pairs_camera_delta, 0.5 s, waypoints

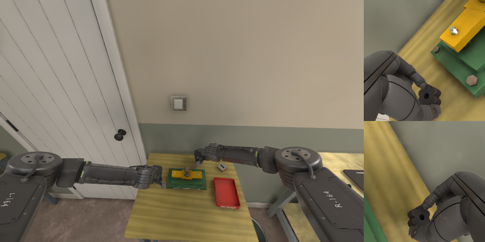R 96 238 756, 0 81 59, -42 -54 73, 11, tips 12 23 104, 13 56 105, 6 38 53, -9 36 47, -18 35 43. L -119 303 669, 0 81 59, -18 58 -79, 12, tips 13 -23 104, 13 -56 105, 5 -38 53, -9 -36 47, -18 -35 43. Base. Camera 672, 0 -81 -59

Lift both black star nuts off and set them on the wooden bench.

R: position x=+0 y=+13 z=+9 grip=-11 thumb thumb_x=+1 thumb_y=+10 thumb_z=-3 index index_x=+1 index_y=-10 index_z=-3 middle middle_x=+0 middle_y=-1 middle_z=+0 ring ring_x=+0 ring_y=-1 ring_z=+1 little little_x=+0 little_y=-1 little_z=+1 | L: position x=+1 y=+12 z=+9 grip=-12 thumb thumb_x=+0 thumb_y=-10 thumb_z=-2 index index_x=+1 index_y=+10 index_z=-2 middle middle_x=+0 middle_y=+0 middle_z=+0 ring ring_x=+0 ring_y=+1 ring_z=+1 little little_x=+1 little_y=+0 little_z=+0 | base forward=+0 left=+0 turn_left=+0.0
